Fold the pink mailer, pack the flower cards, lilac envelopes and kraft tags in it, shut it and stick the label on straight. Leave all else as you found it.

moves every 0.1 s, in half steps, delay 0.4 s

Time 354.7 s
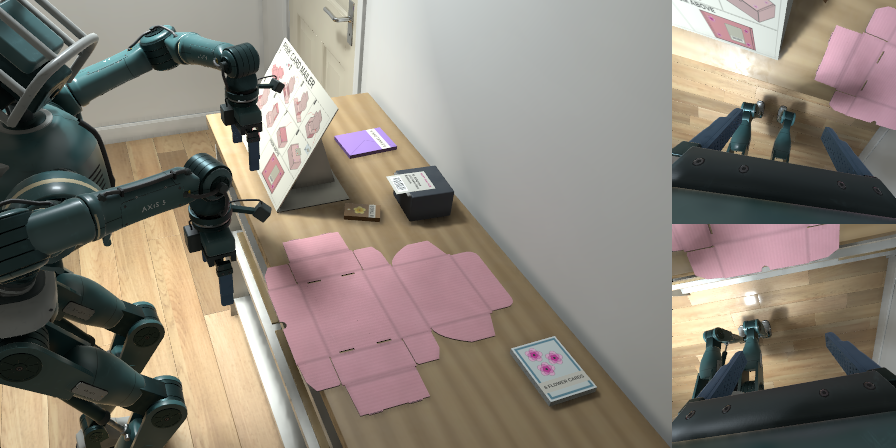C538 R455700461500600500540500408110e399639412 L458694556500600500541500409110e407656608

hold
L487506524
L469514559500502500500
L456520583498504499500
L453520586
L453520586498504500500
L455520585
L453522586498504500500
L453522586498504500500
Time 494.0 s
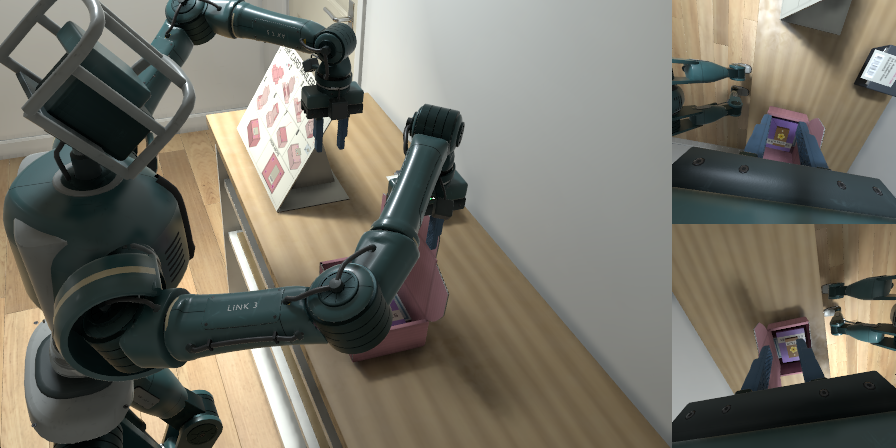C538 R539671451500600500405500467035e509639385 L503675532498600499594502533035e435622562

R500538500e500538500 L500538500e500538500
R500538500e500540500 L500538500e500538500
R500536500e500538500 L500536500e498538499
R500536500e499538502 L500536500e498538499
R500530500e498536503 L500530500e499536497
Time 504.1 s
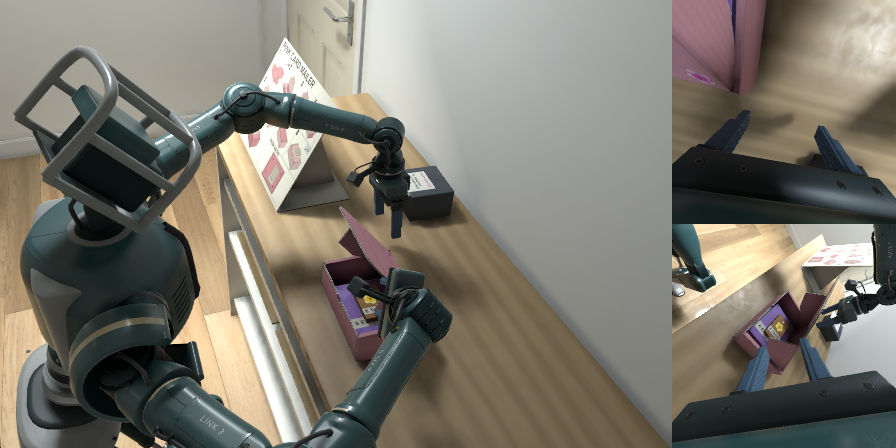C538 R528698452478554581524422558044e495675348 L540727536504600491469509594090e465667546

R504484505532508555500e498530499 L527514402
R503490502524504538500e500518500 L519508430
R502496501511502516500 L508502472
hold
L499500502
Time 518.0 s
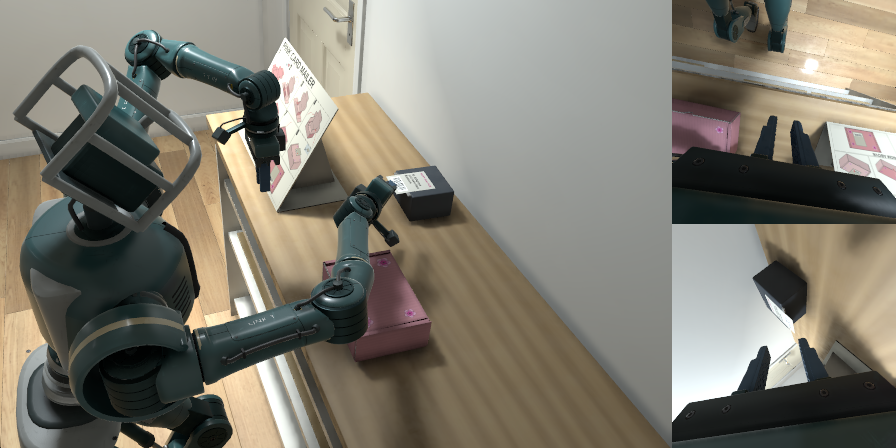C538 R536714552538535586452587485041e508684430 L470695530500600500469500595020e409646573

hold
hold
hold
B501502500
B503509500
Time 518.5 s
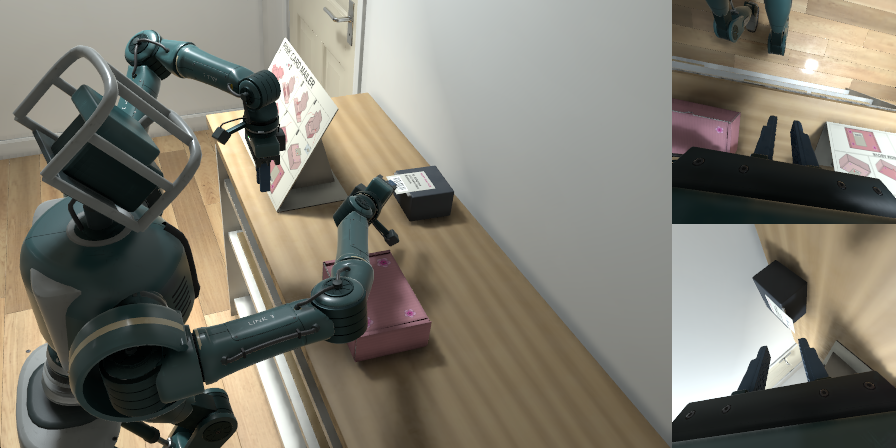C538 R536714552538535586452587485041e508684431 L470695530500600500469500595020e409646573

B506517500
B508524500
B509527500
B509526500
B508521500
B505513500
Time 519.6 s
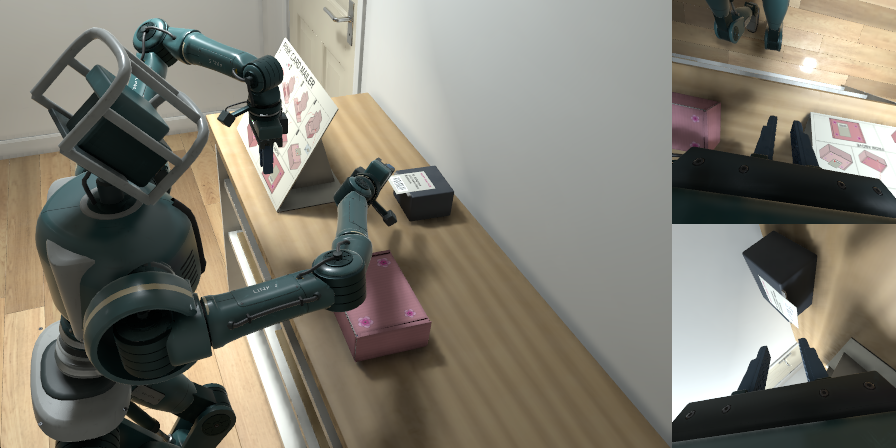C538 R536714570538535586452587485041e508684448 L470696547500600500469500595020e409646590

hold
R504534512
R510564525500500500495
R521562539
R530538544499500502486
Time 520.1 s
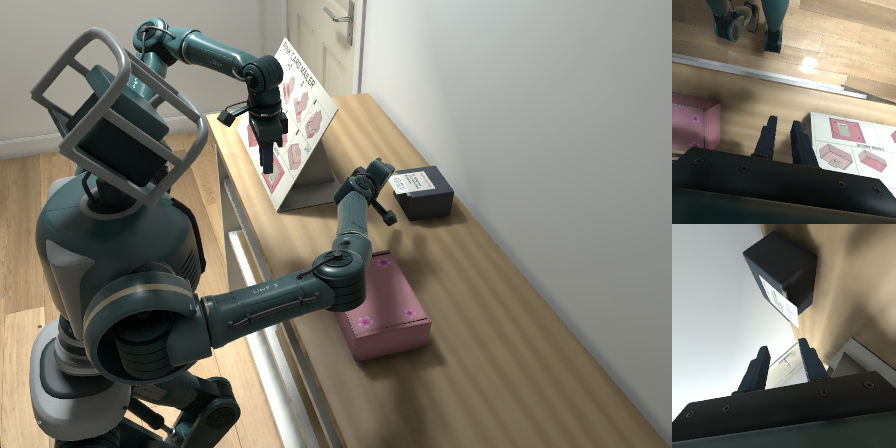C538 R536714569538535586452587485041e508684447 L470695546500600500469500595020e409646590

R529520541
R525504532
R516494519501500498500
R507492507
hold
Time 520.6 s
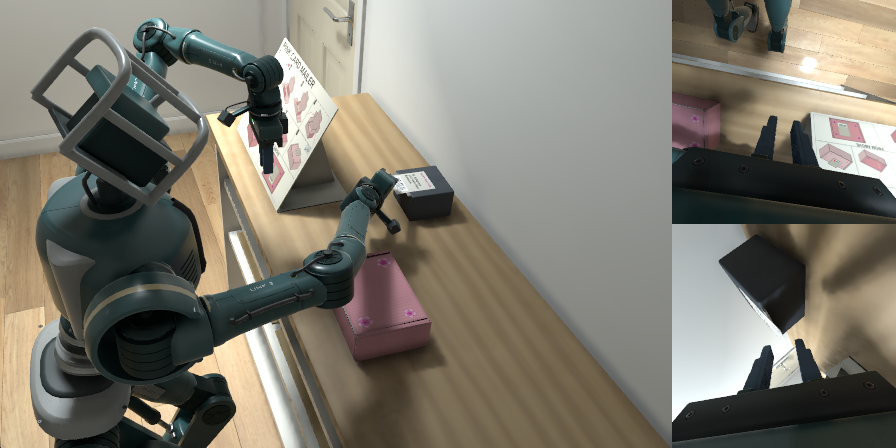C538 R541726577537536586452586485023e500689461 L470695546500600500469500595020e409646590

R501500498500502500478
R500500500
hold
hold
hold
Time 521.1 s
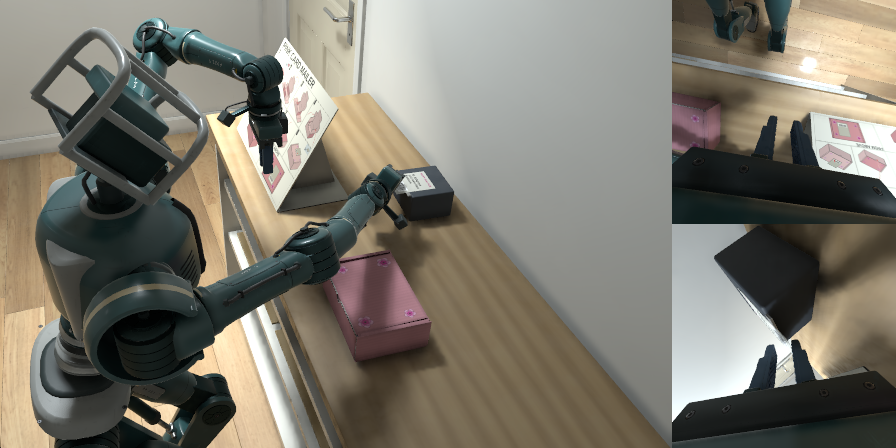C538 R544725581537535586452587485022e497687465 L470695546500600500469500595020e409646590

hold
hold
hold
hold
hold
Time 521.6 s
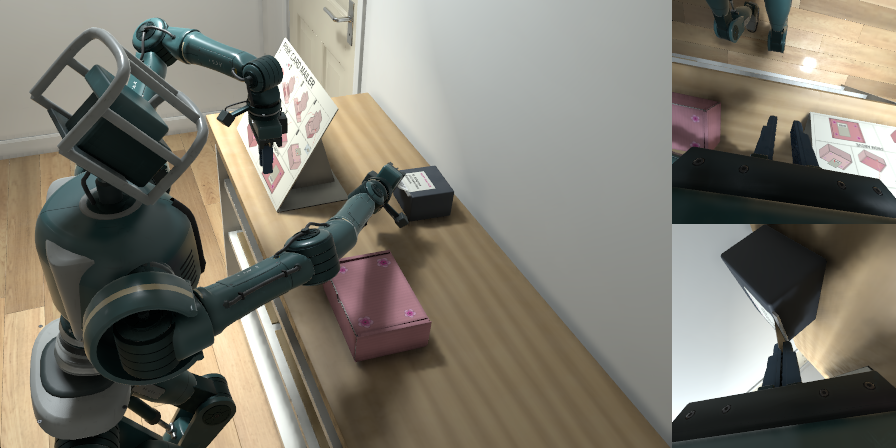C538 R544724581538534586454587486000e497687466 L470695546500600500469500595020e409646590

R486492496
R474470493499498506500e518470478
R461442488e523450470
R460434480498500503500e525452463
R457444462498500503500e534464444
R458458439498498503500e541470425
R464474417e544482409
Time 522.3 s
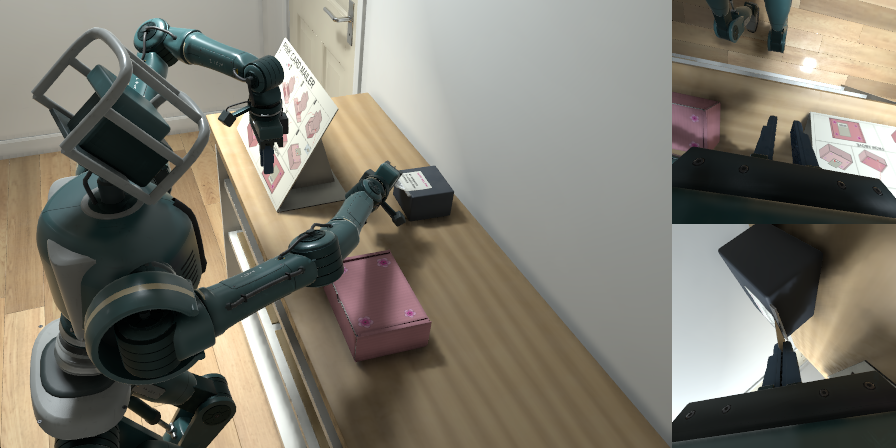C538 R541720580537535586452586485000e500682461 L470696546500600500469500595020e409646590

R468488406500498504500e540492400
R472498401e533496400
R473498399
R473500399498498503500
R474502400
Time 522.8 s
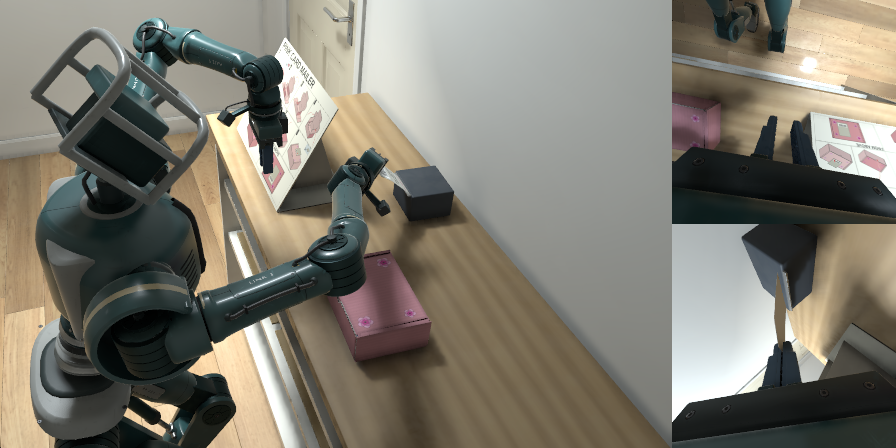C538 R530709565536537586450585484000e510676440 L470695546500600500469500595020e409646590

R474500400498498503500e502494405
R473502399e496494404 L507502497500500500496
R478502398498500503500e489492399 L542512481
R488504397498500503500e481494397 L579526466500500500496
R500506397498498503500e471494393 L599534457
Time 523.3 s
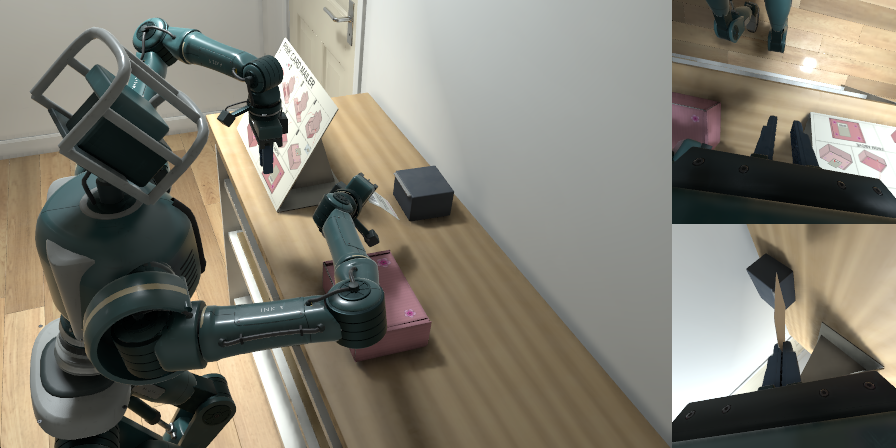C538 R522708537534539586448583483000e514675414 L470695546500600500469500595020e409646590

R510508399498498503500e462492393 L600534455500498500497
R521508400498498503500e454490399 L596532453
R531510399498498503500e446488401 L595532448
R534510401498498503500e439478411 L592534441
R532510409498498503500e441468431 L588532437499498497496
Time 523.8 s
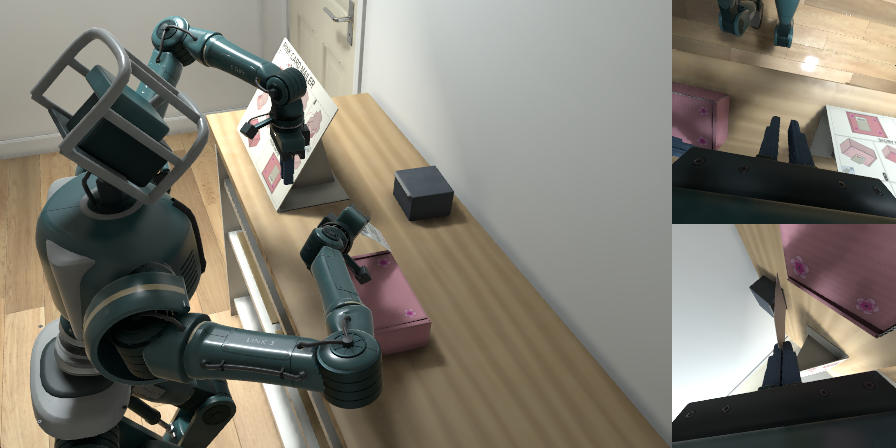C538 R519708510532540586446582482000e508674386 L487701539499600500468500595010e429642581

R520504444e461474460 L584532432
Re487488487 L581532428499500497495
R502502501499502502500 L579534424
L574530428
R500502500500500500500 L546518455
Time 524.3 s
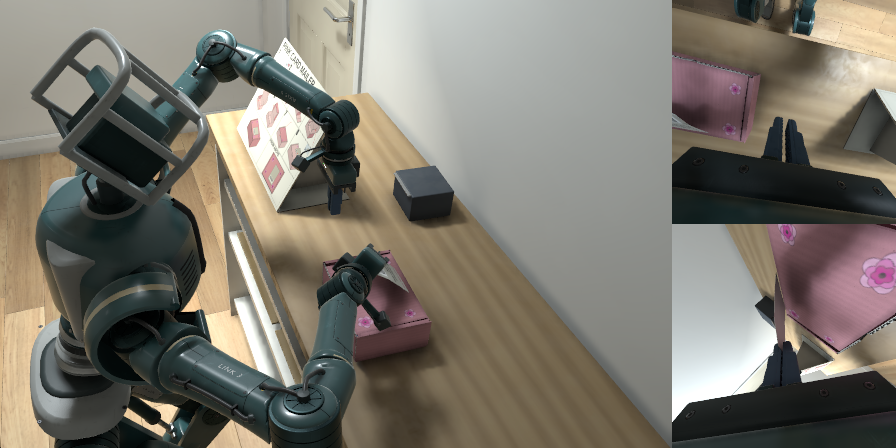C538 R527710484530542586443580480000e494669365 L511710524499600500467499594002e453645564

L517506484
hold
hold
L500498500500498500500
hold
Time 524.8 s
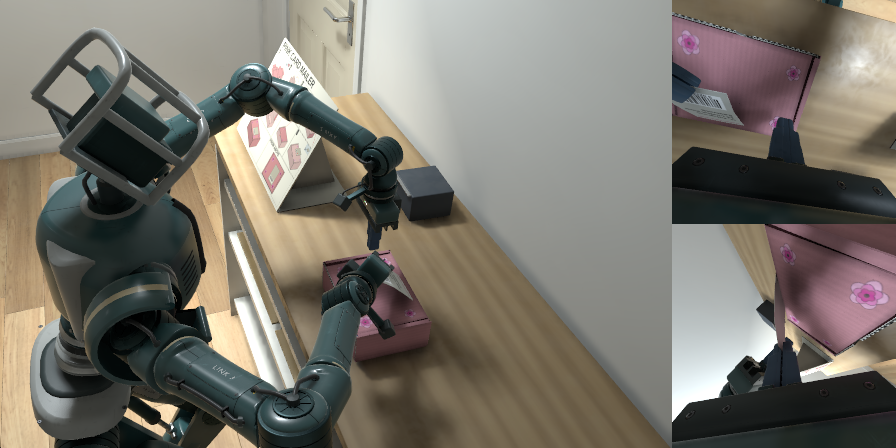C538 R527710483530543585443580480000e494669365 L528717508500600500467499594000e465651548

R498500499
R499500497
hold
hold
hold
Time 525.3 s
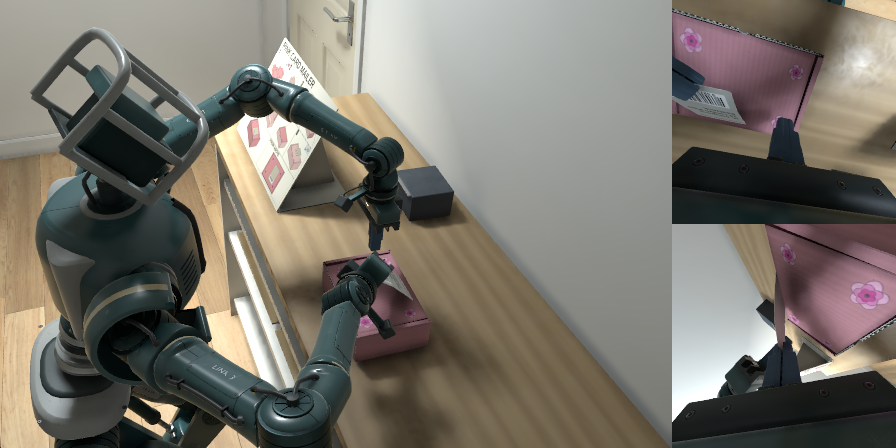C538 R527710483530543585443580480000e494669365 L528717508500600500466500594000e465651549

R489522495500502500500
R478542494500504500500 L503502495
R476546490 L517508464500502500500
R476542490 L533512431
R481538493 L540516415500502500500
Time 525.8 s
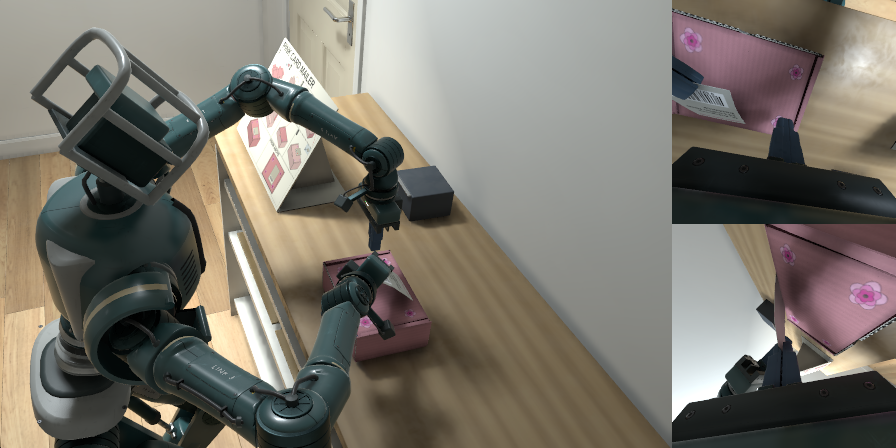C538 R526712483530543585443580480000e494671364 L528717508500600500466500594000e465651549

R486534496 L538518418500504500500
R494520499 L528532439
R498506499 L515544464
L507542485
L502530497
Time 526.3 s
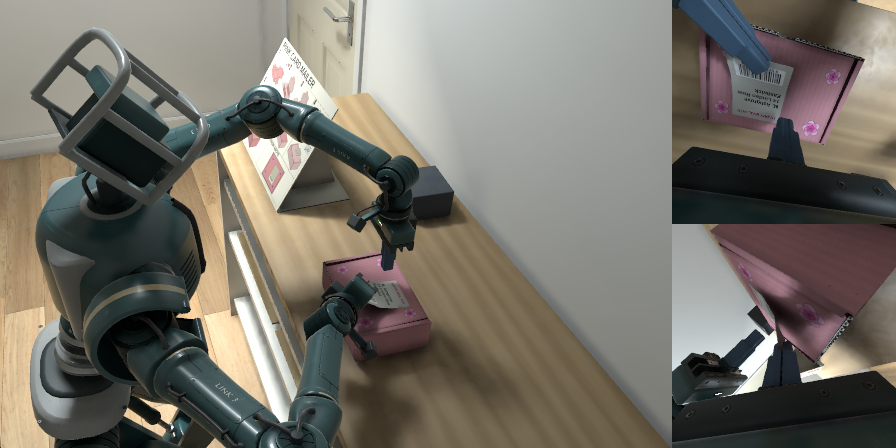C538 R520723481531543585443580481000e493683361 L536720492500600500469500595000e473658532

L500516500
hold
hold
R502496501500500500514
R505492503
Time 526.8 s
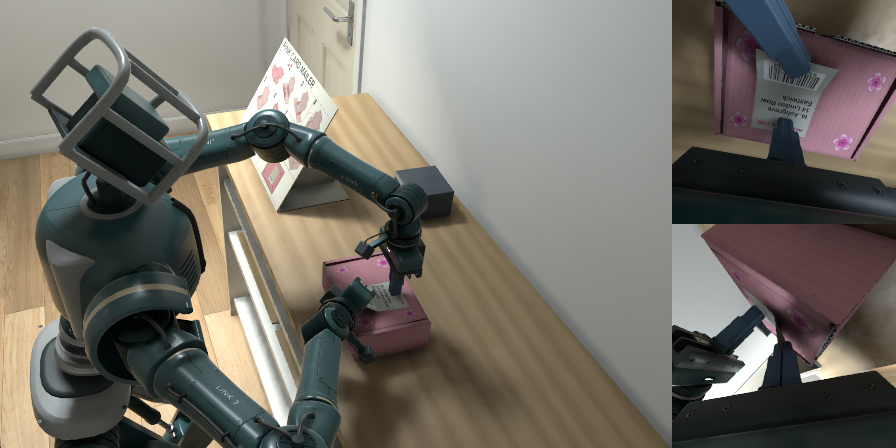C538 R520723481531542585443580481000e493683361 L538727487500600500469500595000e475664527

R505494503
R500498500498500503500
R478498489492498516500e494458499
R461496476486498527507
R468494457476494516500e469438481
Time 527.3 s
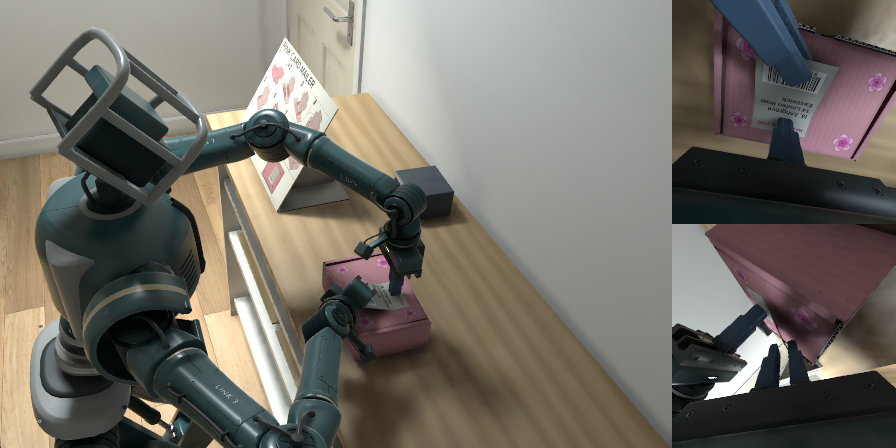C538 R521723481531543585443580481014e494682362 L538727487501600500469500595000e475664527

R486496442472486499500e458458472
R495494436470482491506e457490467 L498508499
R502488424462480486500e457518462 L486494496
R506484410454474484506e459526463 L470478491
R520476407452472482500e473516479 L462482489
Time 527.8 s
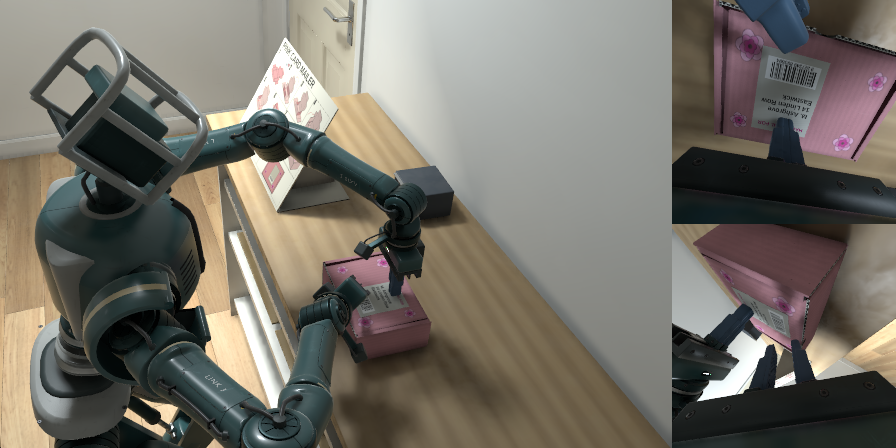C538 R514721472522558578436569466021e487670358 L538727487501600500469500595000e475664527

R534470410451472484507 L464502490
R543468414451474484500 L478520494
R545468419454474484500 L494524499
R531478446470484488500 L498516499
R513492480488494497500 L498508499
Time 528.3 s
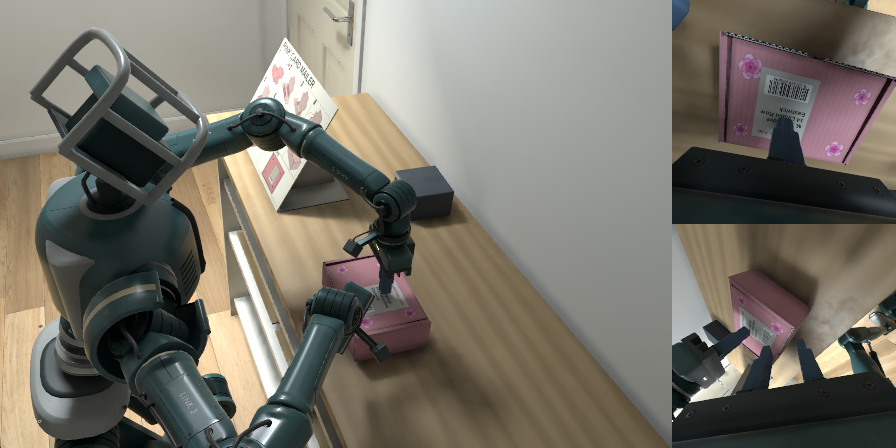C538 R518716450517582555457556429041e479674351 L531726485500600500469500595000e473659531

R505500496 L486494496
L470478491
L464482490
L465502488e490480508
L479520492e496492502
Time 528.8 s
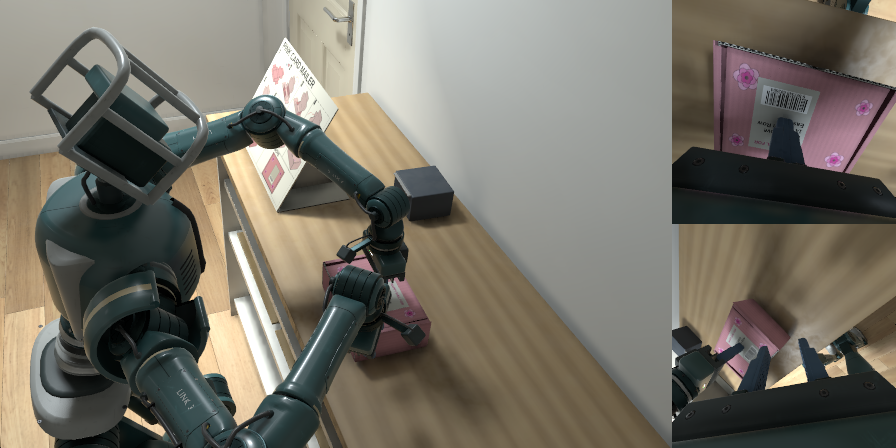C538 R524711439518591538471542414041e480671352 L529728484500600500469500595000e473658532

L492522498
L498516499
hold
hold
hold
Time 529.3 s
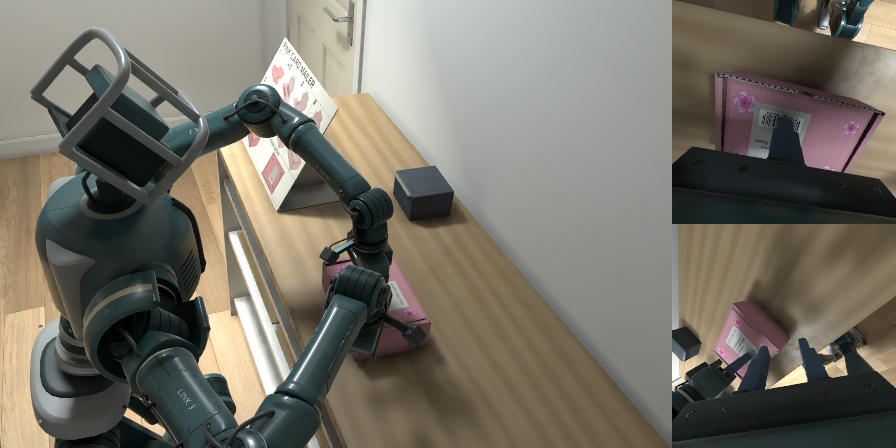C538 R525711438518591538471541414041e480671352 L522728482500600500469500595000e471654533

hold
L498480503499500502514
L496452510499500502527
L489436533
L478442555500500500532
L474450566
L472454569500500500526
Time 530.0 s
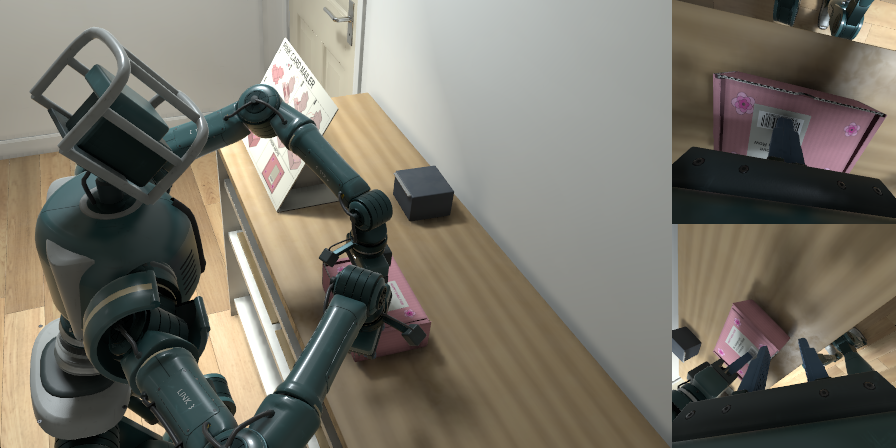C538 R525711438518591538471541414041e480671352 L522725482500600500469500595002e470652535

L471454571
L474456566
L484474542
L494492513
L500500500
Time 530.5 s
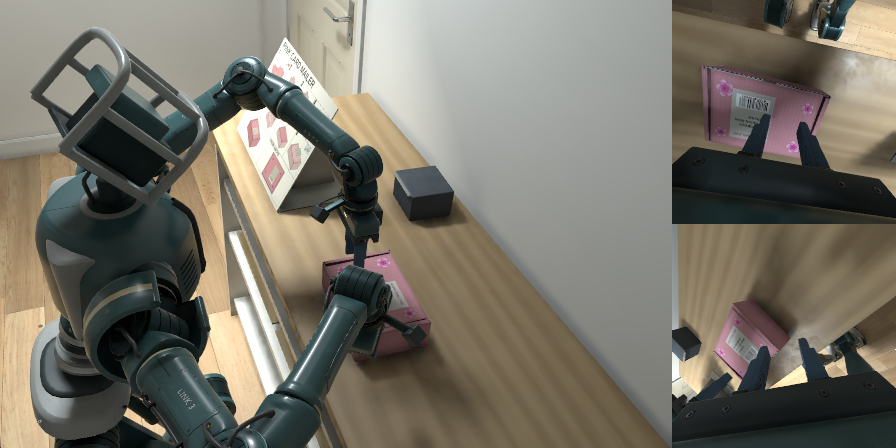C538 R525711438518591538471541414041e480671352 L516711498501600499469501595047e460644551

hold
hold
hold
hold
hold
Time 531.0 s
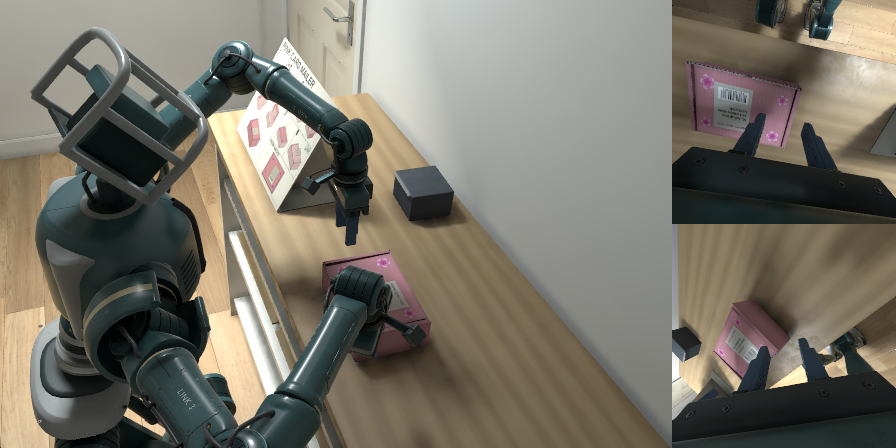C538 R525711438518591538471541414041e480671352 L513706505500600500469501595050e457642555

hold
hold
hold
hold
hold
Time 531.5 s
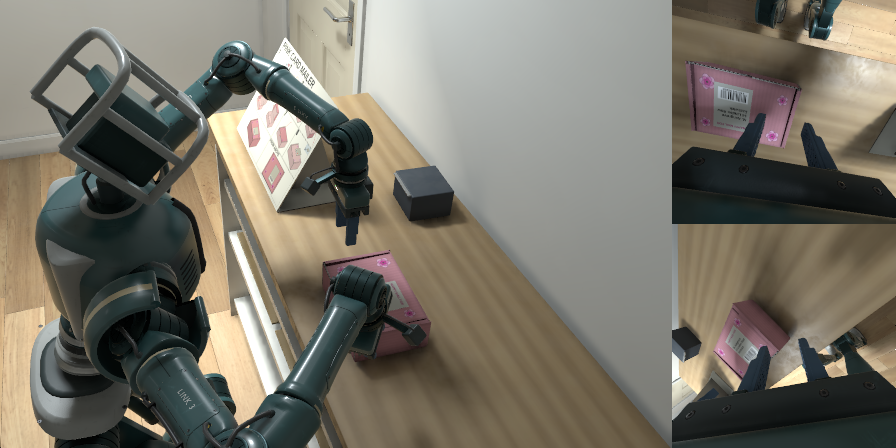C538 R525711439518591538471541414041e480671352 L513706505500600500469500595050e457642555

hold
hold
hold
hold
hold
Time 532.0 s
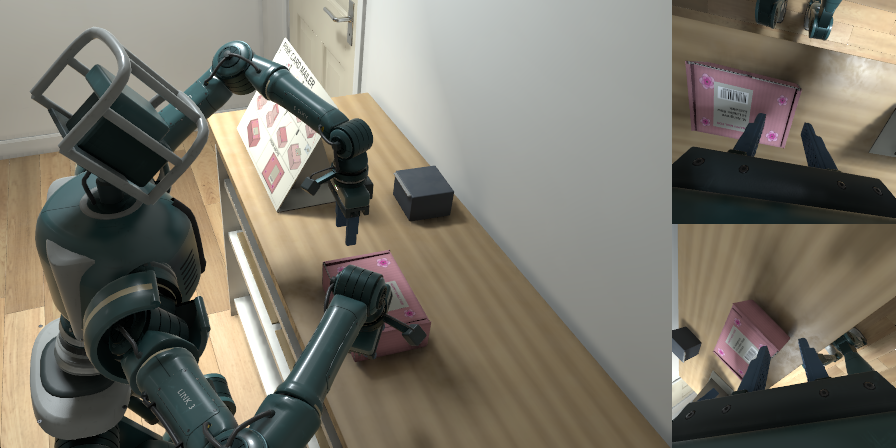C538 R525711439518591538471541414041e480671352 L513706505500600500469500595050e457642555

done
